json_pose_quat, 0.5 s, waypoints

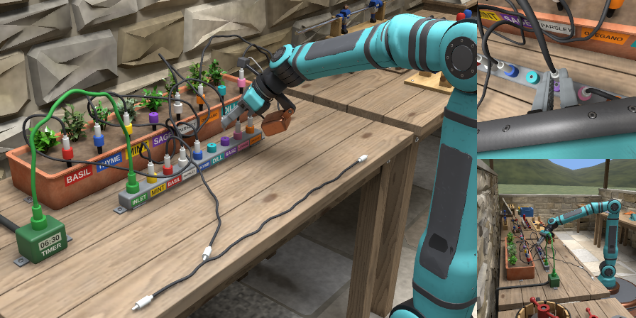R 702 -45 905, 60 38 -71, 52 -85 -1, 10. Camera -297 969 1527, 61 -65 -46, -72 -69 1
{"arm": {"position": [0.702, -0.045, 0.905], "rotation": [0.108, -0.889, -0.250, -0.368], "gripper": 0.010}}

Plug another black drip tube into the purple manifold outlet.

{"arm": {"position": [0.695, -0.039, 0.891], "rotation": [0.104, -0.888, -0.252, -0.370], "gripper": 0.000}}
